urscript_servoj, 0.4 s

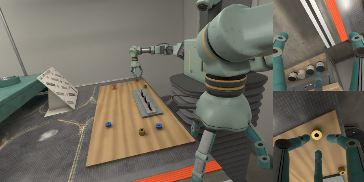R joints 120 95 -116 83 -130 115 4, 312 -667 65, 0 1 -100, -59 80 1, 45, tips 0 -31 146, 26 15 146, -27 15 146. L joints -4 112 7 115 -100 100 -96, 344 461 176, 0 0 -100, 0 -100 0, 142, tips 0 82 147, 71 -41 147, -71 -41 147. Torso joints 324. Base. Camera 530 668 436, -14 -92 -36, -98 19 -12
servoj([2.0989, 1.6543, -2.0244, 1.4401, -2.2747, 2.0036, 0.0665]) # right
rq_move(174) # right
set_thumb([0.000, -0.031, 0.146]) # right
set_index([0.026, 0.015, 0.146]) # right
set_middle([-0.027, 0.015, 0.146]) # right
servoj([-0.0662, 1.9475, 0.1174, 1.9991, -1.7531, 1.7521, -1.6681]) # left
rq_move(0) # left
set_thumb([0.000, 0.082, 0.147]) # left
set_index([0.071, -0.041, 0.147]) # left
set_middle([-0.071, -0.041, 0.147]) # left
set_torso([0.324])
set_base([0.000, 0.000, 0.0000])

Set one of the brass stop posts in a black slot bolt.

servoj([2.0776, 1.6470, -2.0487, 1.3949, -2.2380, 1.9333, 0.0649]) # right
set_base([0.000, 0.000, 0.0001])
